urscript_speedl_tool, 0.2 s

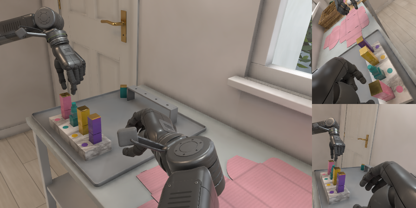R -40 314 460, -54 70 47, 10 -50 86, 36, tips 15 21 124, 21 72 125, 4 72 125, -12 73 122, -28 75 109. L -267 339 772, -2 100 0, -75 -1 67, 22, tips 15 -21 124, 15 -73 125, 7 -44 73, -10 -41 64, -22 -40 57. Base. Camera 472, 2 44 90, 100 -5 0

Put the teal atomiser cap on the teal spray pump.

speedl(in_tool([0.000, 0.000, 0.000, 0.00, 0.00, 0.00]), a=5) # right
rq_move(158) # right
set_thumb([0.000, 0.000, 0.000]) # right
set_index([0.000, 0.000, 0.000]) # right
set_middle([0.000, 0.000, 0.000]) # right
set_ring([0.000, 0.000, 0.000]) # right
set_little([0.000, 0.000, 0.000]) # right
speedl(in_tool([-0.091, 0.013, -0.007, 0.03, 0.08, -0.70]), a=5) # left
rq_move(198) # left
set_thumb([0.000, 0.000, 0.000]) # left
set_index([0.000, 0.000, 0.000]) # left
set_middle([0.000, 0.000, 0.000]) # left
set_ring([0.000, 0.000, 0.000]) # left
set_little([0.001, -0.001, 0.006]) # left
set_base([0.000, 0.000, 0.00])
